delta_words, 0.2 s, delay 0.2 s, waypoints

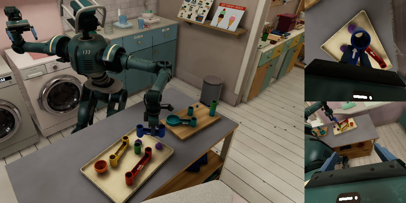R -728 416 1209, 51 55 -66, -77 -5 -63, 110. L 12 738 793, 0 100 0, 2 0 -100, 26. Base. Camera 889, 1 57 82, 100 -1 0

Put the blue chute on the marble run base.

R right 0 L right 38 up 2 away 45 cw 18 close 26 B500500500
